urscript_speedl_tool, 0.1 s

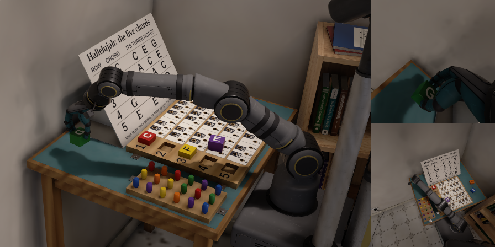R -240 834 1278, 0 100 0, -85 0 53, 33, tips 13 12 104, 20 58 105, 5 58 105. Base. Camera 918, 4 52 85, 100 -7 0

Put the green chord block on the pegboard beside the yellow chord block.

speedl(in_tool([0.000, -0.004, -0.002, 0.00, 0.00, 0.00]), a=5)
rq_move(195)
set_thumb([0.000, 0.000, 0.000])
set_index([0.000, 0.000, 0.000])
set_middle([0.000, 0.000, 0.000])
set_base([-0.228, -0.018, -0.01])
